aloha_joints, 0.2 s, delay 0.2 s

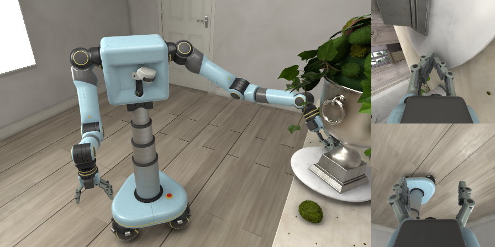R joints 30 0 87 0 -115 0, 511 -242 783, -3 0 -100, 0 -100 0, 104. L joints 44 47 52 44 -52 -102, 650 708 943, 74 24 -63, -60 -20 -77, 0. Torso joints 404. Camera 1303 -78 1549, -84 22 -50, 26 97 0
[0.764, 0.826, 0.914, 0.769, -0.900, -1.773, 0.00, 0.519, -0.001, 1.521, -0.005, -2.011, -0.001, 1.00, 0.404]

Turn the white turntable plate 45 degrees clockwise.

[0.586, 0.850, 1.186, 0.651, -0.948, -1.470, 0.00, 0.520, -0.002, 1.520, -0.006, -2.011, -0.002, 1.00, 0.404]
